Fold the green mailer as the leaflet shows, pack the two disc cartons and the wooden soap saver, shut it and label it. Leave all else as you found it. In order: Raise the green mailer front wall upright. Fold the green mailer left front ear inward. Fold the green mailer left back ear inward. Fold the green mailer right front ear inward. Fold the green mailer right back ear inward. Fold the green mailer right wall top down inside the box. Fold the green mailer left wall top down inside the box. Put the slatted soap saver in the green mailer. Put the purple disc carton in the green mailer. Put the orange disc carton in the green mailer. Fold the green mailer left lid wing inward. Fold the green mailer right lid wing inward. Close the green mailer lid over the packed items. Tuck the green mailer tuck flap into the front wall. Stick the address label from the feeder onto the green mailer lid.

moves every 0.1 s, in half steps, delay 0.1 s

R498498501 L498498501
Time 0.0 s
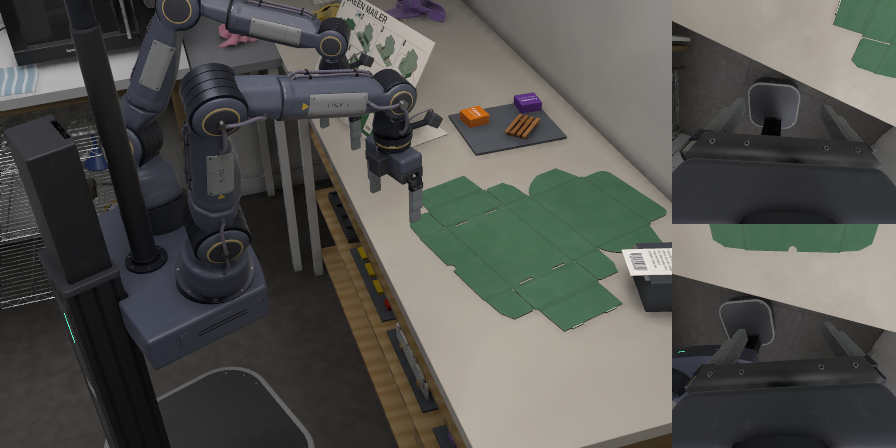C537 R514730559500600500557500418110e443653529 L488738637500600500557500418110e412659645

B502497497
R496498500 B507488488
L499500498 B514476476
B520464463
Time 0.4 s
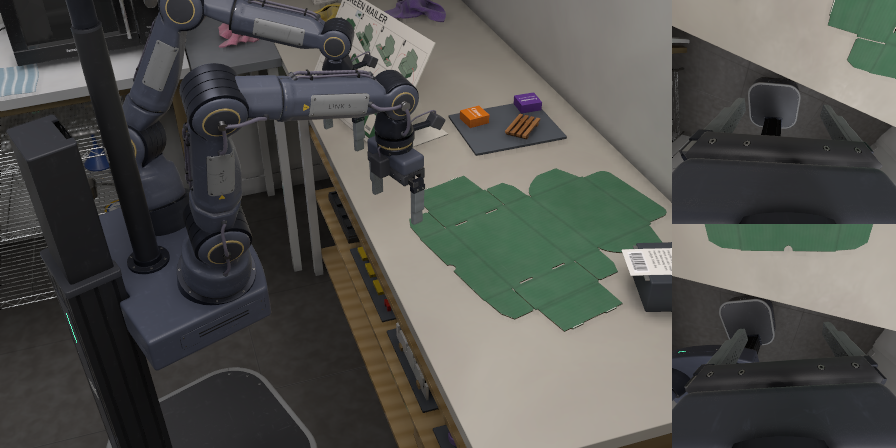C537 R515729555500600500555500416110e445653528 L492738634500600500555500416110e415659644

B524456455
B528449448
B530445444
B531443441
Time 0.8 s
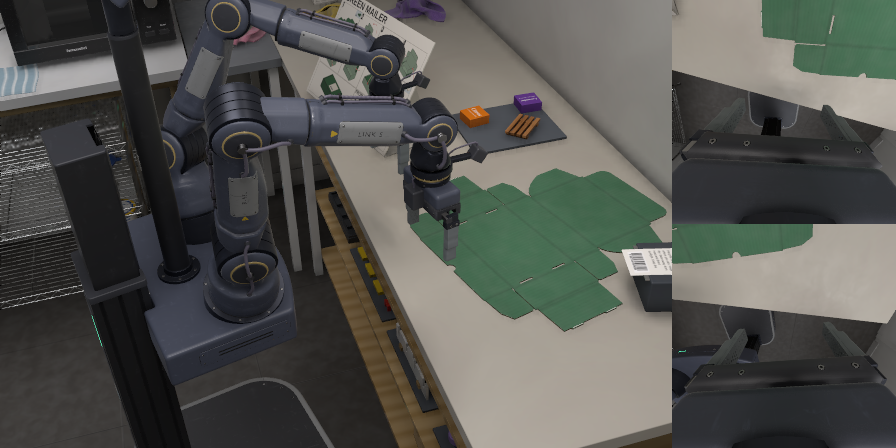C537 R530730527500600500543500410110e455653512 L517738609500600500543500410110e440659631

B529445444
B527449448
B524455454
B519466464
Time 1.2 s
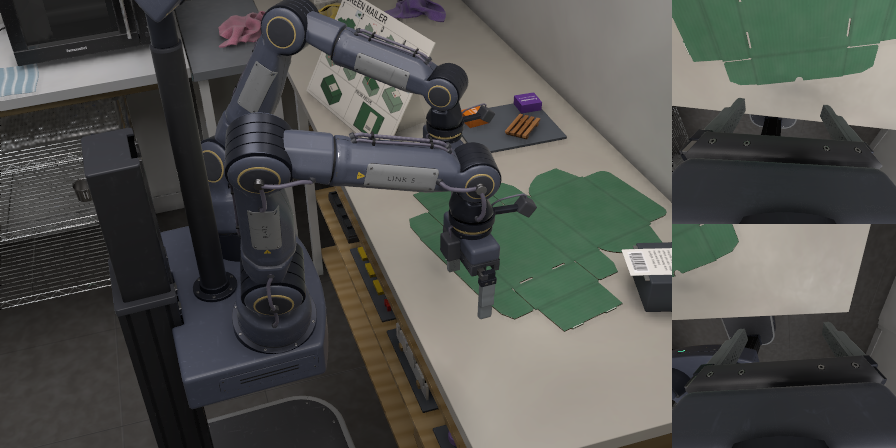C537 R541730492500600500528500404110e464653489 L541738575500600500528500404110e469659609

B513478476
B506490489
hold
hold
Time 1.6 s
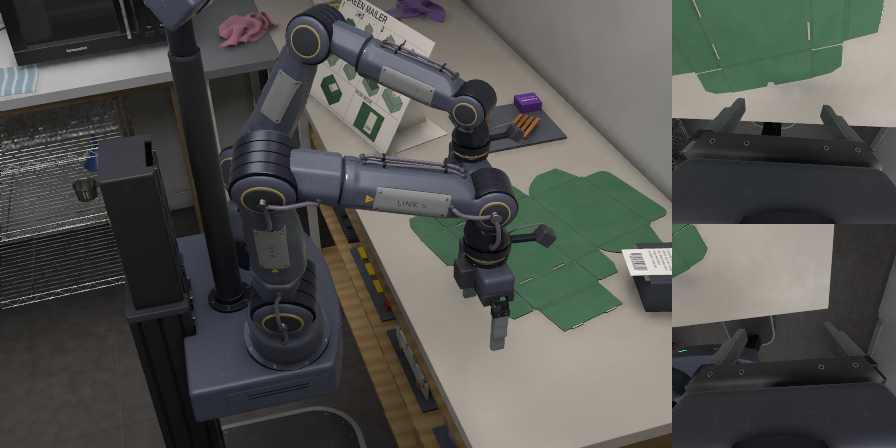C537 R543730480500600500522500402110e467653478 L549738562500600500522500402110e481659597

hold
hold
hold
L496498502
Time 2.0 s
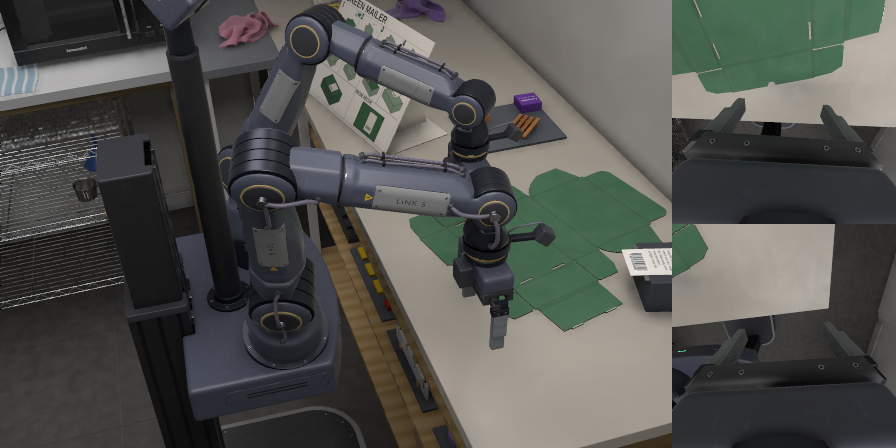C537 R544730480500600500522500402110e467653478 L549738562500600500522500402110e481659597

hold
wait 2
R498500501 L498502501
R498512501e502514499 L498512501e502514499
R496528502e500530500 L496528502e500530500
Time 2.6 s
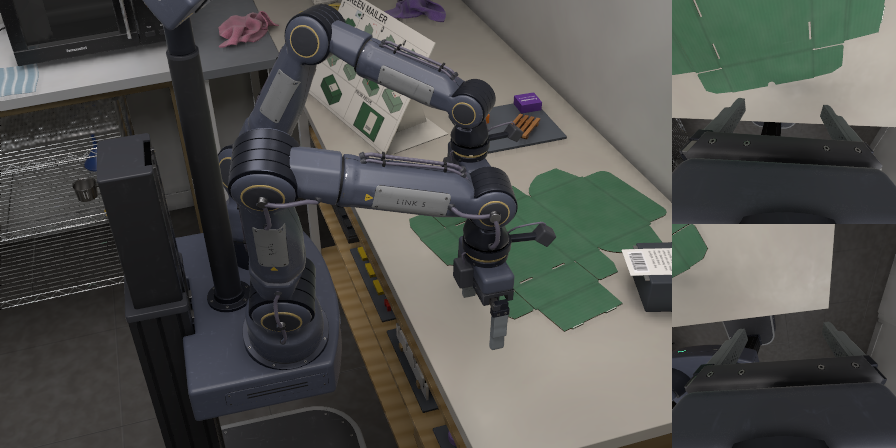C537 R544730480500600500522500402110e467653478 L548738562500600500522500402110e481659597

R496542502e501542502 L496542502e500542500
R498550501e503544501 L496550502e502544499
R498548501e504544500 L498550501e502544499
R497542504e502542499 L498544501e502544499
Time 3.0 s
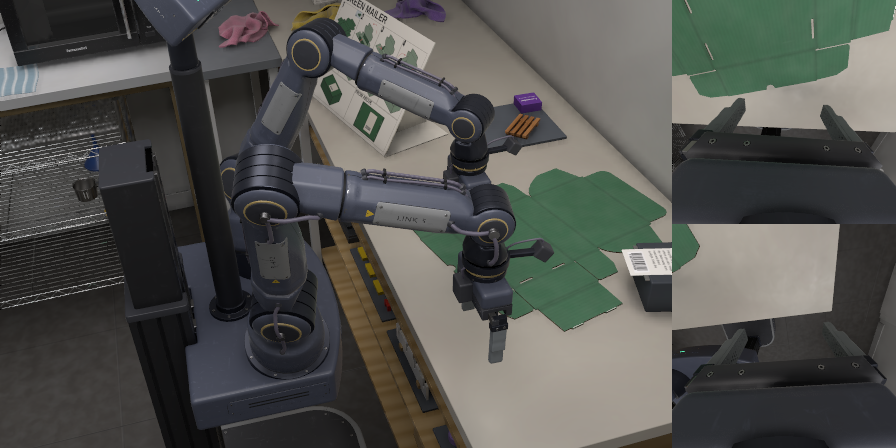C537 R543738480500600500522500402110e467661478 L548747562500600500522500402110e482667597

R496540502e500542500 L496540502e501544502
R496540502e500542500 L496538502e501542502
R498532501e500542500 L497532504e498540501
R499516503e497532499 L498518501e497530499
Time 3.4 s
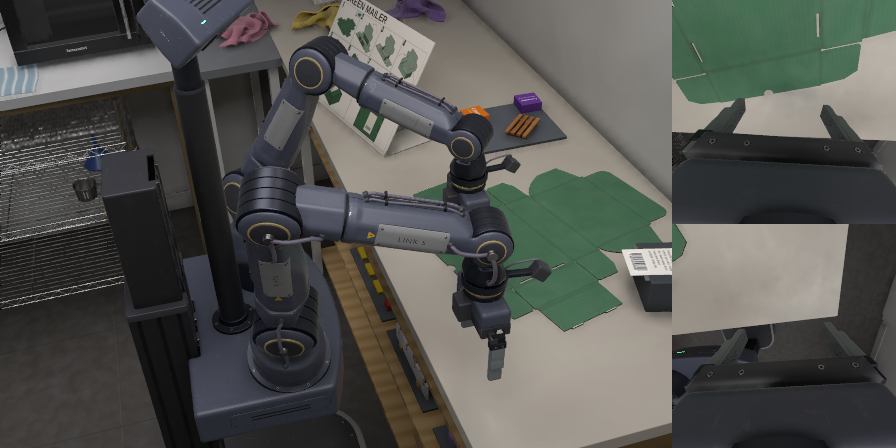C537 R543748480500600500522500402110e467670478 L548756562500600500522500402110e482676597

R498502501 L498502501
hold
hold
hold
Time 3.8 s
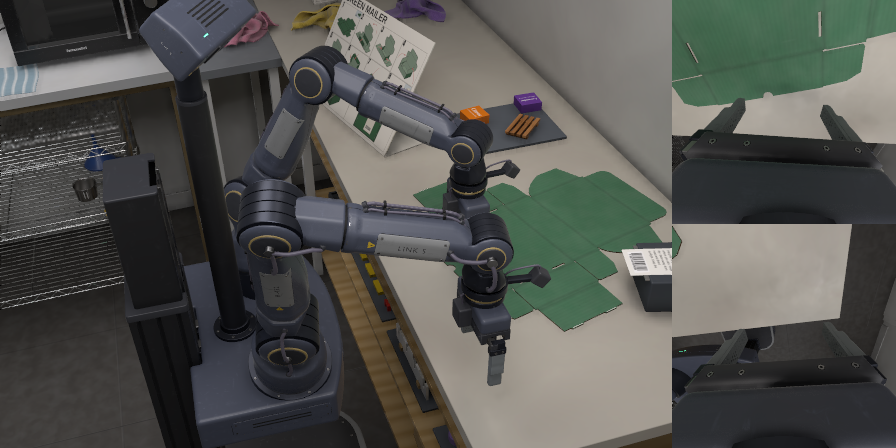C537 R544750480500600500522500402110e467674478 L548758562500600500522500402110e481679597

R496500502500500500460 L498500501500500500460
R496500502500500500460 L498500501500500500460
R498498501500500500460 L496500502500500500460
R498498501
R498498501500500500460 L498498501500500500460
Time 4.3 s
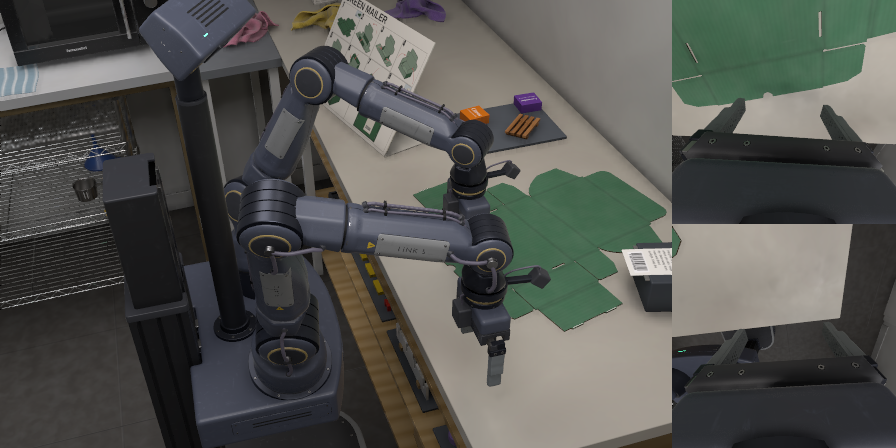C537 R543750480500600500522500402108e467674478 L548759562500600500522500402105e481679597

R496498502500500500460 L498498501500500500460
R496498502500500500460 L498500501500500500460
R496498502500500500460 L496500502499500498460
R498498501499500498460 L496498502499500498460
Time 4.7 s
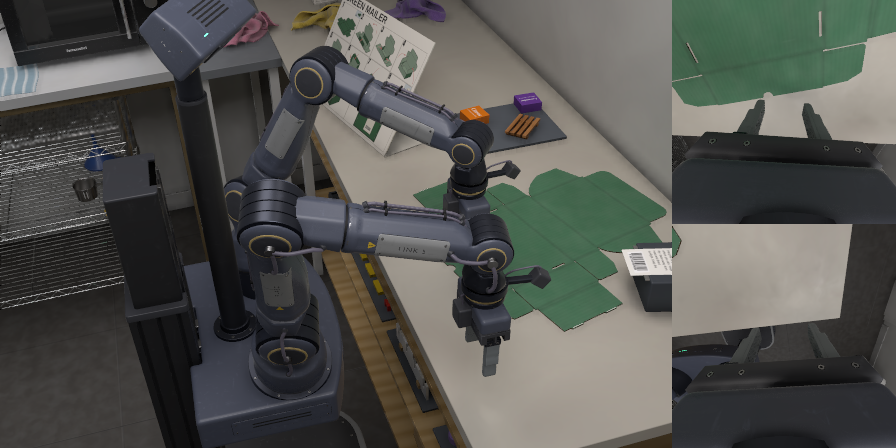C537 R543750480499600500522500402061e467674478 L548759562500600500522500402047e481679597

R498498501499500498460 L498498501500500500467
R498500501500500500468
hold
hold
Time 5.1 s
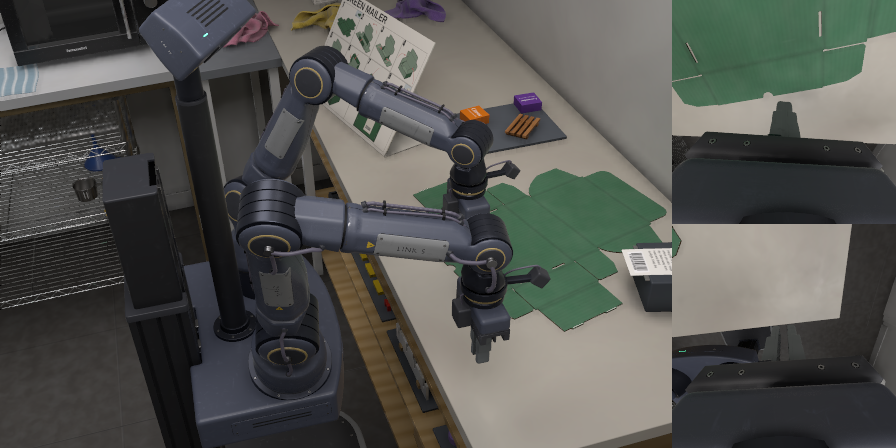C537 R543750480500600500522500402003e467674478 L548759562500600500522500402000e481679597

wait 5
R496496505 L495498503
hold
hold
hold
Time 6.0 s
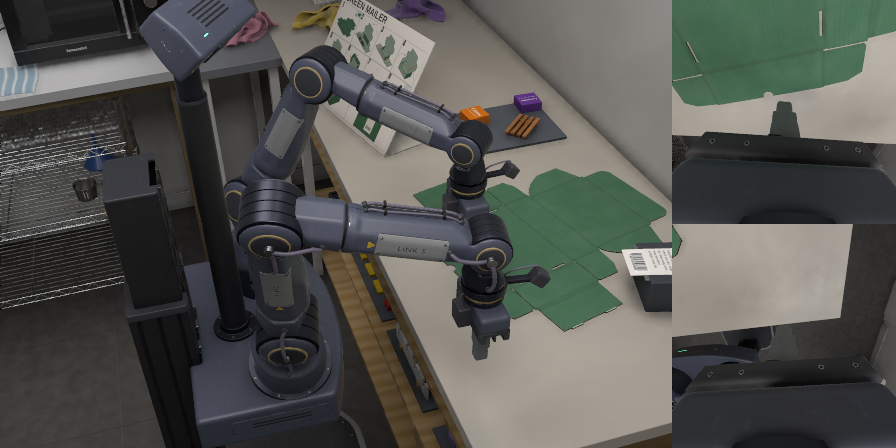C537 R543750480500600500522500402000e467674478 L548759562500600500522500402000e481679597

L499498503
L501500506
L504504516
R496498502 L511508528501498497500e511504521
L517512541501496497500e516508534
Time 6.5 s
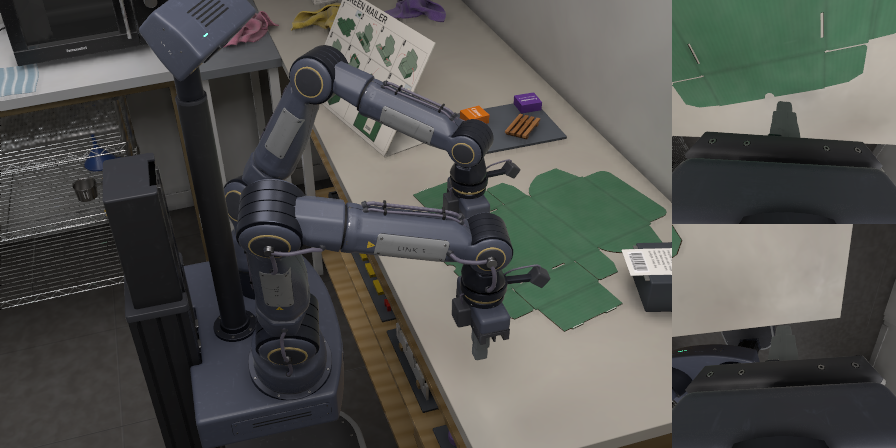C537 R543750480500600500522500402000e467674478 L549759563500600500522500402000e482679598

L521514552503494496500e520510541
R498498501 L525518564503494496500e521512548
L528518573502494495500e521514555
L531520583502492495500e517516561
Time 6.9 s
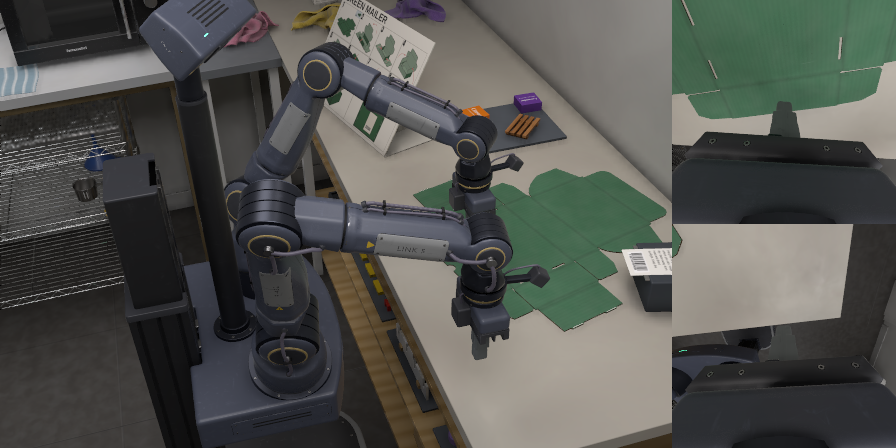C537 R543750480500600500522500402000e467674478 L554762574502600502526501403000e485681606

L532518589502492492500e514518568
L532518597503492489500e510520574
L530516602503490489500e503522578
L527512604504490486500e498522576
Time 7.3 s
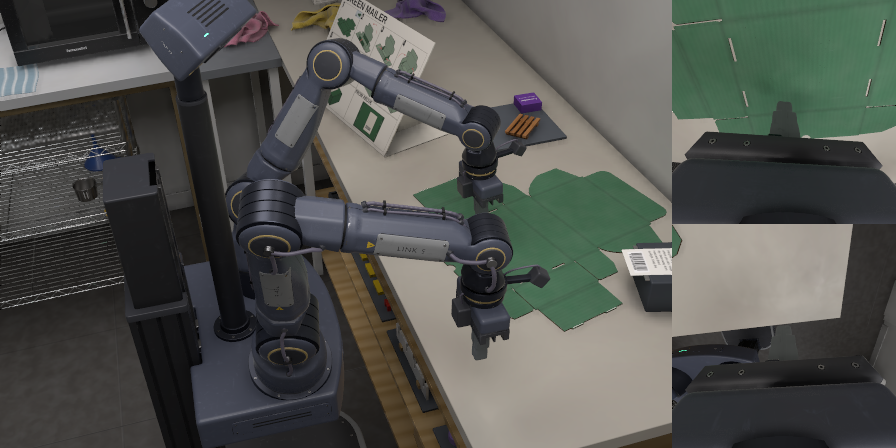C537 R543750480500600500522500402000e467674478 L561767592507600504531501405000e488685621

L526508607504490486500e492522575
L523504606505490484500e486520571
L519502599505490484500e482520564
L514498597506490485500e478520560
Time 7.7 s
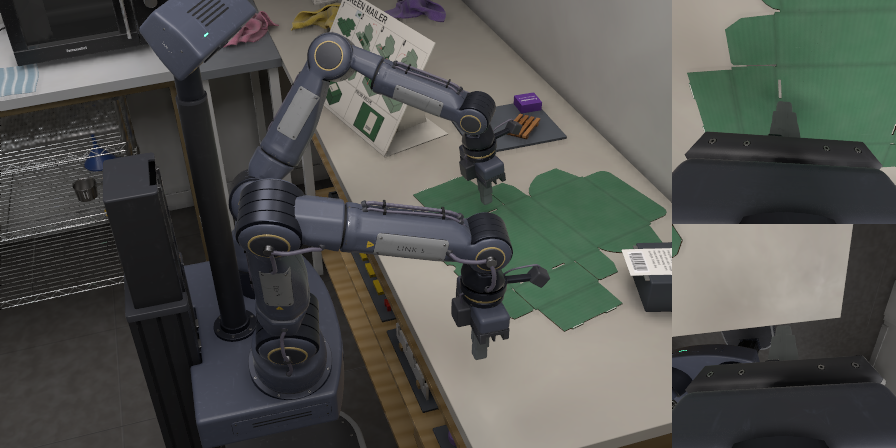C537 R543750480500600500522500402000e467674478 L567769614516598507538501408000e486689636

L509496588506492485500e478518553
L507494580506492485500e477514546
L503492569505494488500e479512536
L501492552504494491500e483510527
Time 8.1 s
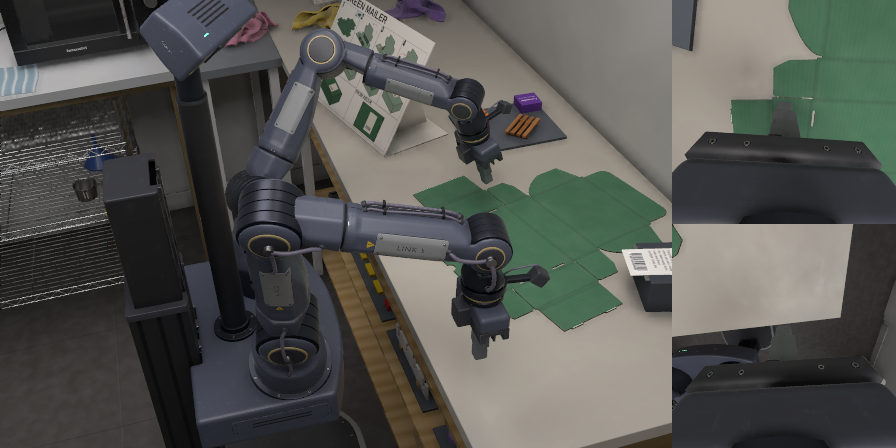C537 R543750480500600500522500402000e467674478 L569768633526596513544500410000e481693648

L499494539503496494500e488506520
L499496523503498496500e495504512
hold
hold
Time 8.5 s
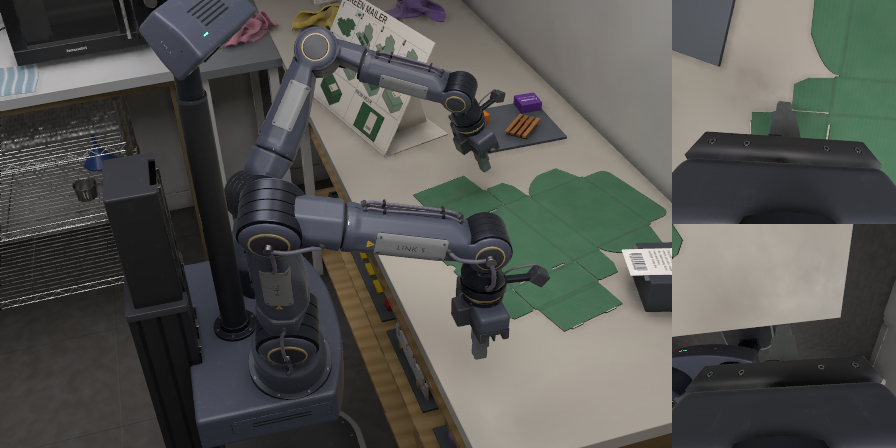C537 R543750480500600500522500402000e467673478 L570767642530594516547500412000e478694652

hold
L498498501
hold
R501498502
R514494504497496499500
R531490511495492496500
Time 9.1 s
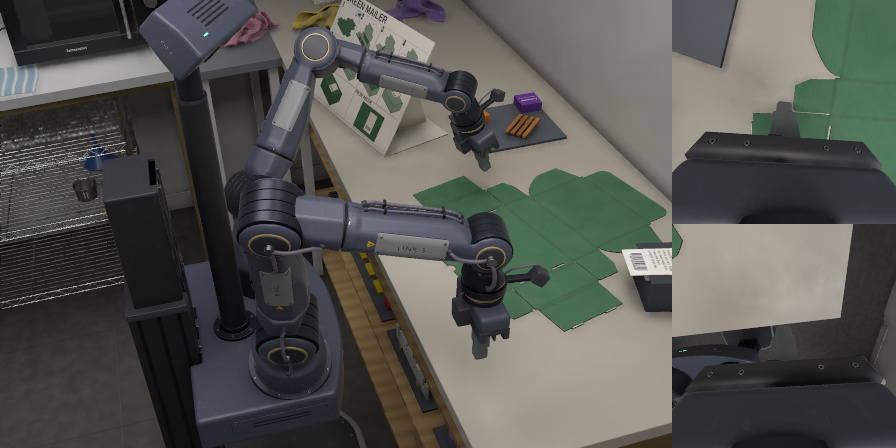C537 R544750480500600500522500402000e467674478 L570767642530594516547500412000e478694652

R552486520492490493500
R572482532491486491500
R588480546491482491500
R600478559491482487500e582516505
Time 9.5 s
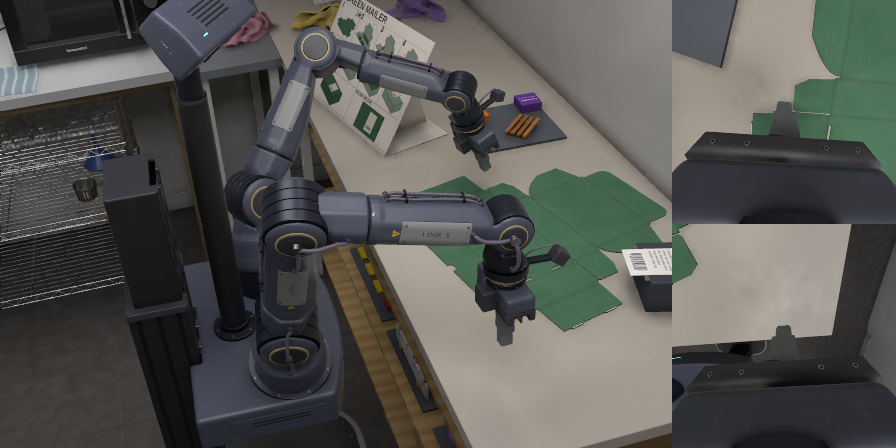C537 R556747486505600494531493405000e475674479 L570767642530594516547500412000e478694652

R608476574491480484500e588522507
R611478588496480484500e594528515
R611480604499480482500e599536524
R610484616504482482500e600544530
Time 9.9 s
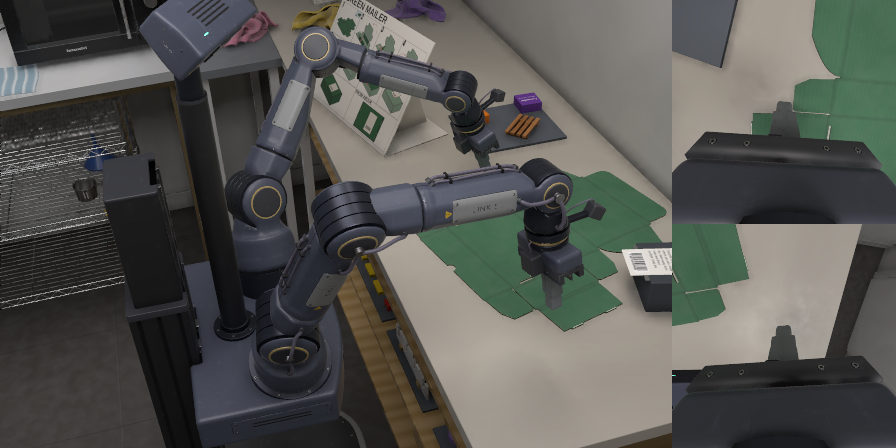C537 R580742502515598491543485411000e494678481 L570767642530594516547500412000e478694652

R603488619508486482500e598550534
R592494621512488484500e593554538 L497498499
R581500613516492487500e585558540
R569506602517496489500e575558542
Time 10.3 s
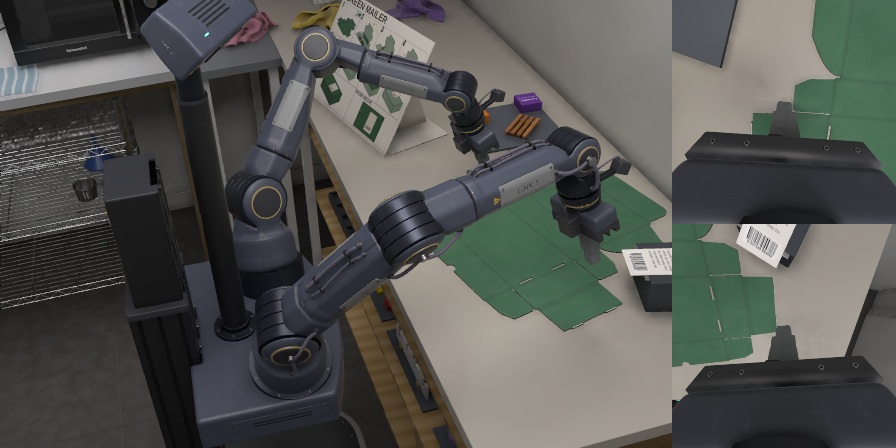C537 R601740527527596499550486415000e514689488 L570767642530594516547500412000e478694652

R560512590517500493500e568560541
R548516576516502496500e558556539
R539520561514504497500e546552534
R530520547512504498500e534544529
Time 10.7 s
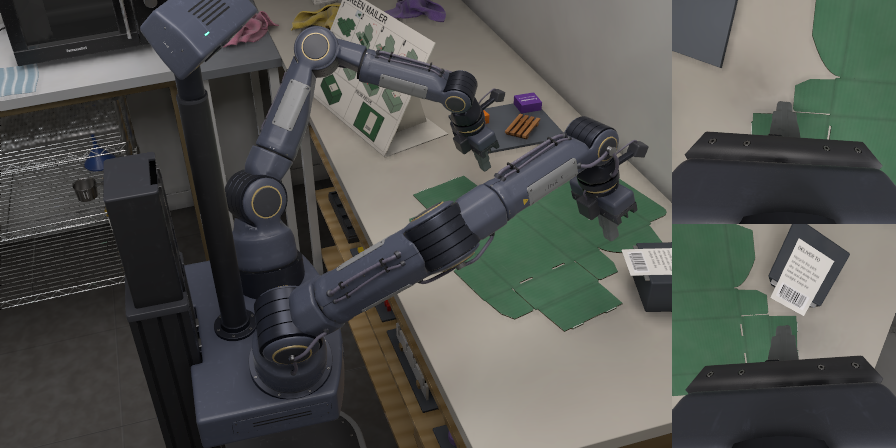C537 R613744545530595510549494413000e529701497 L570767642530594516547500412000e478694652

R521516534510504501500e525538525
R514512522507502501500
R506508511504502500500
hold
